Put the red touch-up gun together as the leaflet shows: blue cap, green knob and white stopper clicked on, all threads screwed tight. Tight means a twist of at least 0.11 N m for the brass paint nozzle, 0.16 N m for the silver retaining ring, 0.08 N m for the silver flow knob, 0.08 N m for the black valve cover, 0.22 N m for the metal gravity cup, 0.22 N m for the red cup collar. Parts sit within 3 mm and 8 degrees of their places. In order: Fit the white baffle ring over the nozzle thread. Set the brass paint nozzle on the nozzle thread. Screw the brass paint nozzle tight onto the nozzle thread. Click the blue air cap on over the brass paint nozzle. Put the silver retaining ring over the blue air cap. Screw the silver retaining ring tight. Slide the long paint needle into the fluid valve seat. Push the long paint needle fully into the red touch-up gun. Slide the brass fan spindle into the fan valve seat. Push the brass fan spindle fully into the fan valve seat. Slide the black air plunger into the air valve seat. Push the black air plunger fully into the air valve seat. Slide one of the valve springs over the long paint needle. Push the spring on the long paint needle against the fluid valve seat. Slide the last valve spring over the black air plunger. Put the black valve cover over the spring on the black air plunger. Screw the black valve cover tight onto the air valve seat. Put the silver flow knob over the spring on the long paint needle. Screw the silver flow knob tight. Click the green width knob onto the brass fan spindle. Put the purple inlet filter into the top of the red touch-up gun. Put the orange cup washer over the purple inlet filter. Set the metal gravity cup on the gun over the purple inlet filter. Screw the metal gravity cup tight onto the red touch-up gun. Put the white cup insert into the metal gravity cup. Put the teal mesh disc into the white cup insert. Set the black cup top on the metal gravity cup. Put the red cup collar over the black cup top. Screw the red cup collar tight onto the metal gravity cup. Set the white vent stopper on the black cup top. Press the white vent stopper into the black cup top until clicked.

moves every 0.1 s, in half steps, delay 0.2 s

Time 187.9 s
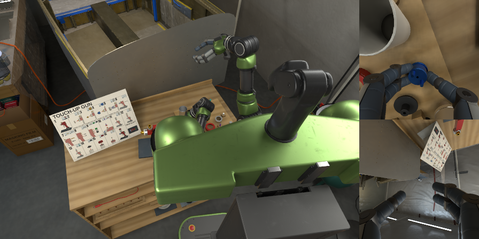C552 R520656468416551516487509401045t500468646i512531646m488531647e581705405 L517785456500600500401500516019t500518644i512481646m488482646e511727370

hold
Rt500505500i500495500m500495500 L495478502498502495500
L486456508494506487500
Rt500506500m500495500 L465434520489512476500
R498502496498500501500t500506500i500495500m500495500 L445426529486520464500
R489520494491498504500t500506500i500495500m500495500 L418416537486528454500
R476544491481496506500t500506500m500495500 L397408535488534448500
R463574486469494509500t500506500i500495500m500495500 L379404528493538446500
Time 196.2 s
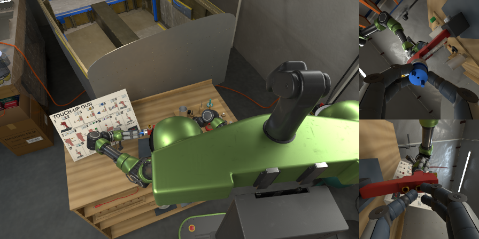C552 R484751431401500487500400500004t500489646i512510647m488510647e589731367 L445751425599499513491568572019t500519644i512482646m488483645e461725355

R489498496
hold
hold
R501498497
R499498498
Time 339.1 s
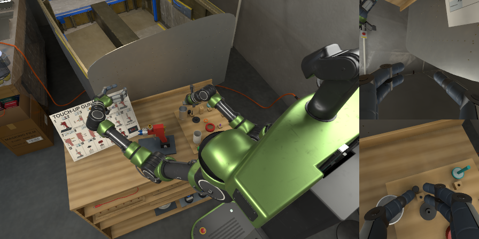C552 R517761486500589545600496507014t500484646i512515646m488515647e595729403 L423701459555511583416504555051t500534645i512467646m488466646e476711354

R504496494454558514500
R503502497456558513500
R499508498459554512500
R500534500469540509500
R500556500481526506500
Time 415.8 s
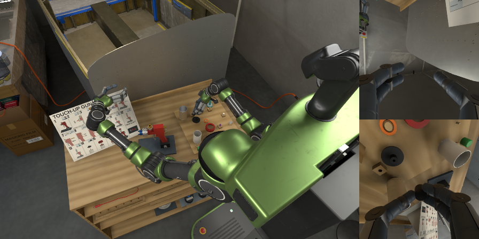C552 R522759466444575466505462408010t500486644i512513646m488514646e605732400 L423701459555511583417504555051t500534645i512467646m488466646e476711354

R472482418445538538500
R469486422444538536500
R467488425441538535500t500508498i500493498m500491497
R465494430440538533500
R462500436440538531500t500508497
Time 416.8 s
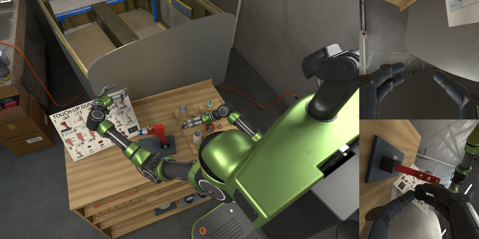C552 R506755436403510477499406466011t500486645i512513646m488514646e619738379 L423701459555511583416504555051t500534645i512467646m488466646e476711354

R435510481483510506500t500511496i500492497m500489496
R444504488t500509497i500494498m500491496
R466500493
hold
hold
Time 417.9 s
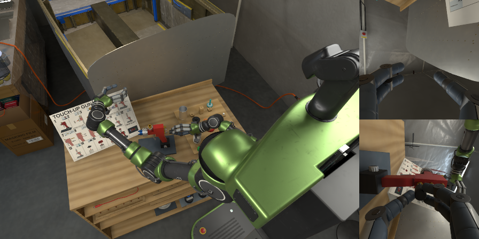C552 R491758431401500487502401483011t500485645i512513646m488514646e615737381 L423701459555511583416504555051t500534645i512467646m488466646e476711354

R494500496
R492500497499500503500
R492504497499500507500
R492504497499500512500
R492506497499500513500
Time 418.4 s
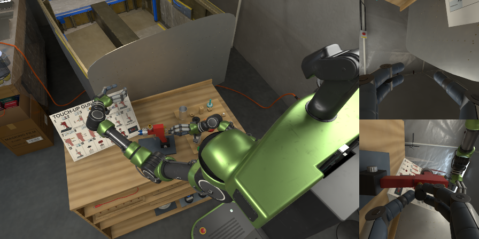C552 R489758430401499487503401483011t500485645i512513646m488514646e613737382 L423701459555511583416504555051t500534645i512467646m488466646e476711354

R493506499498500514500
R493506499498500514500
R493504499499500512500
R495502498
R495498498
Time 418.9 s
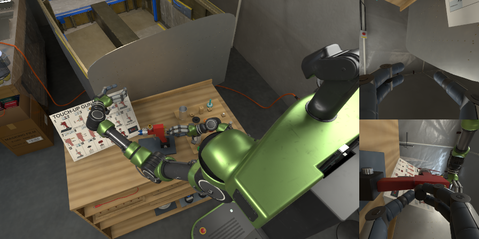C552 R487759430401490487512402485011t500485645i512513646m488514646e612737383 L423701459555511583416504555051t500534645i512467646m488466646e476711354

R497498497
R497498497
R499496498
hold
R502494499
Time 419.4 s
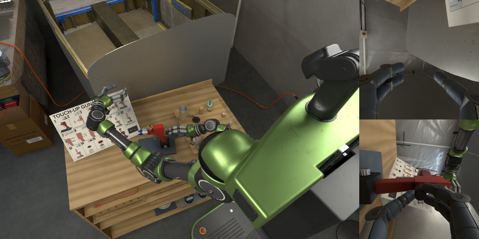C552 R486759430402488487514402484011t500485645i512513646m488514646e612737383 L423701459555511583416504555051t500534645i512467646m488466646e476711354

R502494499
R502494499
R502494499501500497500
R502494499500500491500
R502492499502500486500
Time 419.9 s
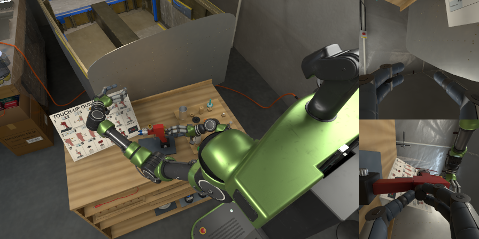C552 R485758430402488487514402484011t500485645i512513646m488514646e612737383 L423701459555511583416504555051t500534645i512467646m488466646e476711354

R501492497503500481500
R502494499503500483500
R500496500
hold
hold
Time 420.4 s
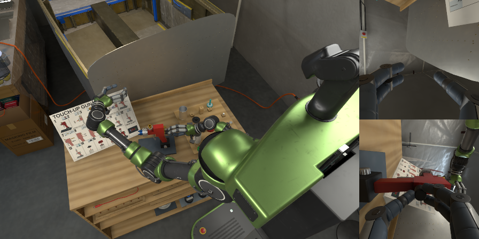C552 R485758430401499486504402483011t500485645i512513646m488514646e611736383 L423701459555511583416504555051t500534645i512467646m488466646e476711354

hold
Rt500510496
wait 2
Rt500511495i500493497m500490496
R503498497t500512495i500492497m500489496
R501498497t500513495
Rt500514494i500491496m500488495
hold
R501498497479500496500i500491497
R500498496451500493500i500492497
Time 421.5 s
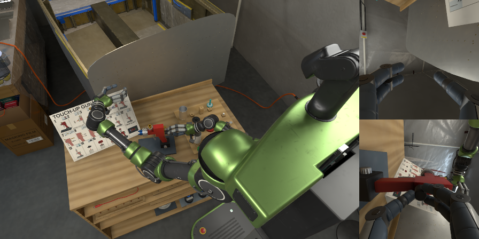C552 R485758430401500486503402483010t500486645i512513646m488514646e611736383 L423701459555511583417504555051t500534645i512467646m488466646e476711354

R500498496427500489500
R500498496416500489500
R500496496432498491500
R500498496458498495500
hold
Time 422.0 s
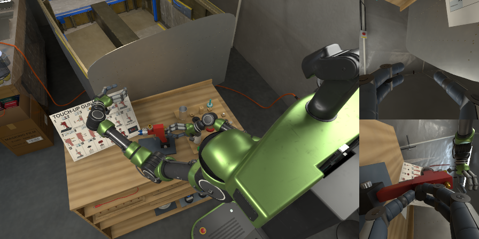C552 R485758430401500487497402522010t500486645i512513646m488514646e607735387 L423701459555511583416504555051t500534645i512467646m488466646e476711354

hold
hold
R504498498
R507498497
hold
hold
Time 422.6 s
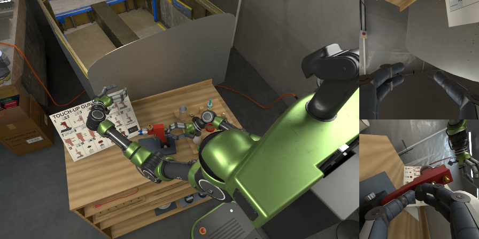C552 R485758430401500486496406534010t500486645i512513646m488514646e606735388 L423701459555511583416504555051t500534645i512467646m488466646e476711354

R505498498
hold
hold
R504498498
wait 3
R505498498t500508497i500495498m500492497
R505498498509500500500t500501500i500499500m500499500
R506498499537500505500t500499500i500501500m500501500
R506498499570500510500t500498500i500502500m500502500
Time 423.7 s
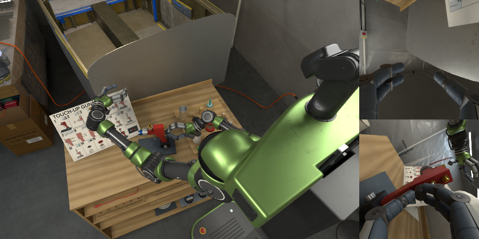C552 R485758430401500486495406534011t500486645i512513646m488515646e606735388 L423701459555511583416504555051t500534645i512467646m488466646e476711354

R504498500596500514500t500497500i500503500m500503500
R504498500601500514500i500503500m500503500
R504498500575502510500
Rt500498500i500502500
Rt500498500i500502500
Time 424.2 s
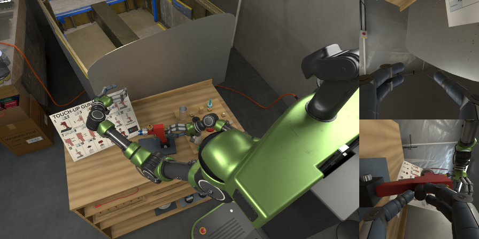C552 R485758430401500486503402482018t500482645i512517646m488518646e611737383 L423701459555511583417504555051t500534645i512467646m488466646e476711354

R502498499503500501500t500498500i500502500
Rm500501500
Rt500499500
hold
R500498500
R497498503
hold
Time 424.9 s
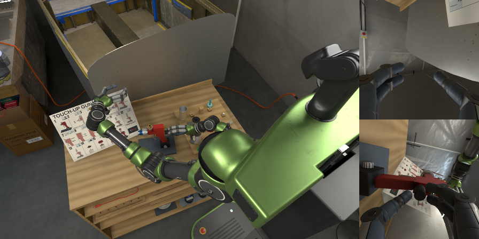C552 R485758430401500486504404471023t500479645i512519646m488520646e612737382 L423701459555511583416504555051t500534645i512467646m488466646e476711354

R499498503
hold
R502498499
hold
hold
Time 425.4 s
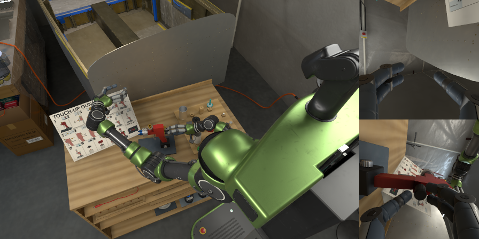C552 R484758431401500486504404471023t500479645i512519646m488520646e611737383 L423701459555511583416504555051t500534645i512467646m488466646e476711354

hold
Rt500504500i500496500m500497500
R502498499498500501500i500495500m500496500
R502498499496500500500t500505500m500496500
R504498498493500499500t500505500i500495500m500496500
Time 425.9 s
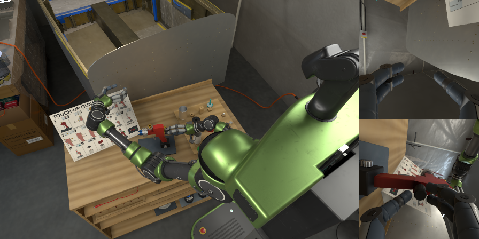C552 R484758430401500486504404471020t500481645i512518647m488519646e611737383 L423701459555511583416504555051t500534645i512467646m488466646e476711354

R504498498474500496500t500502500m500496500
R504498498454500494500t500503499i500497499m500498500
R504498498435500492500t500510496i500493497m500494498
R504498498428500491500t500517492i500488495m500489495
R504498498425500490500t500517492i500487495m500488495
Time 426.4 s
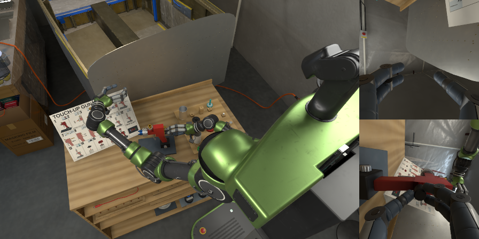C552 R484758430401500486502401488013t500484646i512514647m488515647e609736385 L423701459555511583416504555051t500534645i512467646m488466646e476711354

R504498498428500491500t500517492i500486494m500487495
R504496498447498493500
Rm500488495
Rt500516493
hold
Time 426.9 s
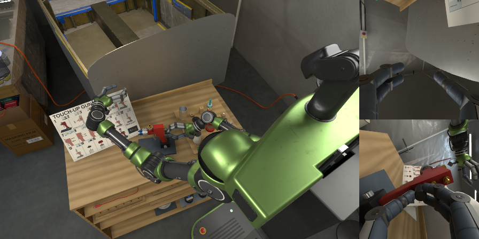C552 R484758430401500487495407535010t500486644i512513646m488513646e606735389 L423701459555511583416504555051t500534645i512467646m488466646e476711354

hold
Rt500514494i500489496m500490496
R504498500509500500500t500506498i500495499m500496499
R504498500539500504500t500499500i500501500m500501500
R504498500573502511500t500498500i500502500m500502500
R504498500601502514500t500497500i500503500m500503500
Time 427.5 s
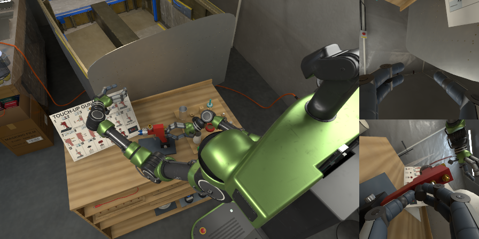C552 R484758430401500486495406535011t500485645i512513646m488513646e606735389 L423701459555511583416504555051t500534645i512467646m488466646e476711354

R504500500606500516500i500503500m500504500
R504498500579500511500t500498500
Ri500502500
R502498499t500498500i500502500m500502500
Ri500502500
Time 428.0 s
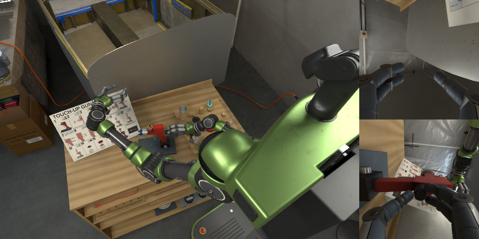C552 R484758430401500486504403474018t500482645i512517647m488518646e611737383 L423701459555511583417504555051t500534645i512467646m488466646e476711354

hold
hold
hold
Rt500499501
hold
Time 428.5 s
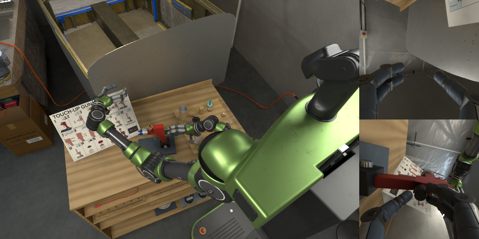C552 R484758430401500486504404471022t500480645i512519647m488519646e611737383 L423701459555511583416504555051t500534645i512467646m488466646e476711354

hold
hold
hold
hold
Rt500506500i500495500m500496501
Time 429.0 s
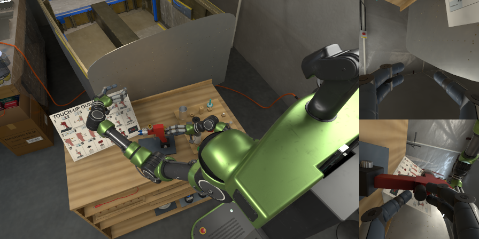C552 R484758430401500486504404471023t500479646i512519647m488519646e611737383 L423701459555511583416504555051t500534645i512467646m488466646e476711354

R504498498498500501500
Rt500506500i500495500
R504498498493500499500t500502500i500498500
R504498498474500496500t500506497i500497498m500496498
R501498497454500494500t500512494i500492496m500491496
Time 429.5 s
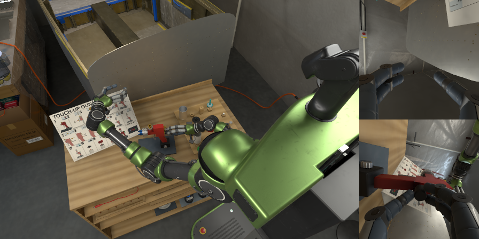C552 R484758430401500486504404472015t500484646i512515647m488516647e611737383 L423701459555511583416504555051t500534645i512467646m488466646e476711354

R502498499435500492500t500518491i500487495m500486494
R504498498428500491500
R505496498423500490500m500486495
R505496498428498491500
R504496500448498492500
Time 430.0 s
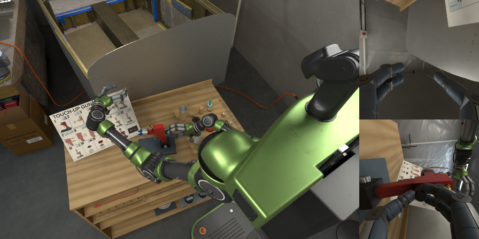C552 R484758430401500487499400509010t500486644i512513646m488515646e608736386 L422701459555511583416504555051t500534645i512467646m488466646e476711354

R504496500472498495500
hold
hold
hold
R504498500503500501500t500512495i500492497m500490496
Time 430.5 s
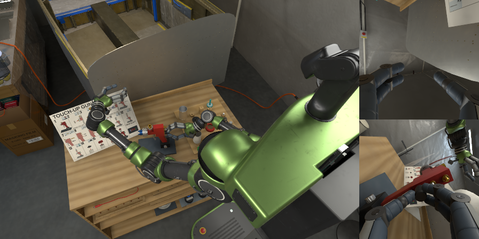C552 R484758430401500486495407537010t500486644i512513646m488515646e606735389 L423701459555511583416504555051t500534645i512467646m488466646e476711354

R504498500510500502500t500504499i500497499m500496499
R504498500538500507500t500499500i500501500m500501500
R504500500572500509500t500498500i500502500m500502500
R503500501601500514500t500497500i500503500m500504500
R503498501607500514500i500503500
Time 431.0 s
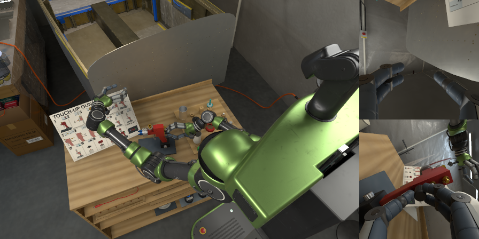C552 R484758430401500486497402521014t500484645i512514646m488516647e607735387 L423701459555511583417504555051t500534645i512467646m488466646e476711354

R503498501579500511500m500503500
R504498498
Rt500499500i500501500
R504498498503502501500i500501500
hold
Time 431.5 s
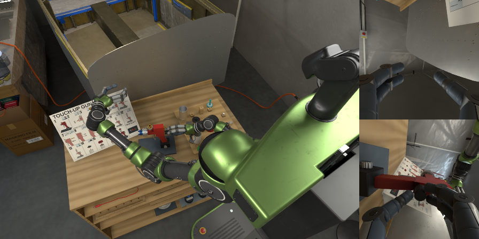C552 R484758430401500486504404471019t500482645i512517646m488519646e611737383 L423701459555511583417504555051t500534645i512467646m488466646e476711354

hold
hold
R502498499498500501500t500504500i500496500m500496500
hold
R502498499496500500500t500504500m500496500
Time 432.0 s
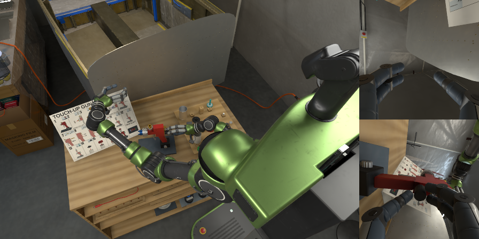C552 R484758430401500487504404471019t500482645i512517646m488519646e611737383 L423701459555511583416504555051t500534645i512467646m488466646e476711354

R502498499493500499500t500499500i500496500m500495500
R504498498474500496500t500503499i500498500m500498500
R504498498454500494500t500510496i500494498m500493498
R504500498435500492500t500517492i500490495m500489495
R502498499428500491500t500518492i500488495m500487494
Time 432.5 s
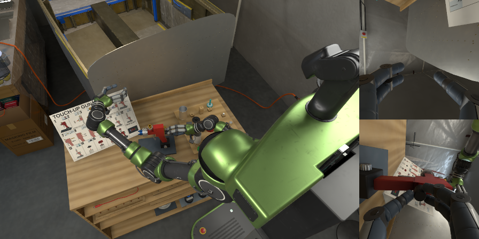C552 R484758430401500487502401483013t500484645i512514646m488515647e610736384 L423701459555511583416504555051t500534645i512467646m488466646e476711354

R504496498423500490500m500486494
R504496498428498491500
R504496500447498493500
hold
hold
